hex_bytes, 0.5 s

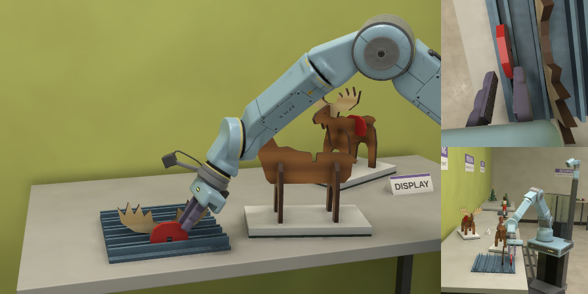R -72 417 1086, -55 82 -15, -27 0 96, 22. Base. Camera 478, 0 24 97, 100 0 0

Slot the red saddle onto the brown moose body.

7DC7E08E380D806809B0F800800800
